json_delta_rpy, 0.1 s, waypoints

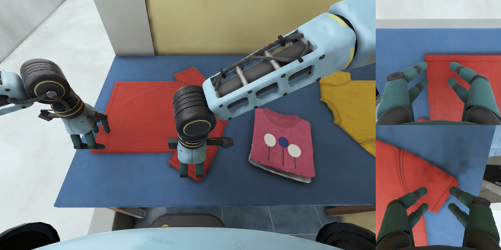R 292 -8 44, 0 0 -100, -100 1 0, 40, tips 19 -28 131, 19 28 131, -19 28 131, -19 -28 131. L 368 277 43, 0 0 -100, 100 0 0, 40, tips 19 28 131, 19 -28 131, -19 -28 131, -19 28 131. Base. Head 0 56. Camera 124 2 478, 56 0 -83, 0 -100 0

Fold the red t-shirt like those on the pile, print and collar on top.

{"right": {"position": {"x": 0.2, "y": 0.5, "z": -2.5}, "rotation": {"roll": 0.1, "pitch": -0.1, "yaw": 0.0}, "thumb": {"thumb_x": 0.0, "thumb_y": -0.1, "thumb_z": -0.2}, "index": {"index_x": 0.0, "index_y": 0.4, "index_z": -0.4}, "middle": {"middle_x": 0.0, "middle_y": 0.4, "middle_z": -0.4}, "ring": {"ring_x": 0.0, "ring_y": -0.3, "ring_z": -0.4}}, "left": {"position": {"x": -0.2, "y": -0.1, "z": -2.2}, "rotation": {"roll": 0.0, "pitch": -0.1, "yaw": 0.0}, "thumb": {"thumb_x": 0.0, "thumb_y": -0.6, "thumb_z": -0.3}, "index": {"index_x": 0.0, "index_y": 0.0, "index_z": 0.1}, "middle": {"middle_x": 0.0, "middle_y": 0.0, "middle_z": 0.1}, "ring": {"ring_x": 0.0, "ring_y": 0.4, "ring_z": 0.1}}, "base": {"forward": -0.1, "left": -0.8, "turn_left": 0.0}, "head": {"pan": -0.2, "tilt": -0.1}}
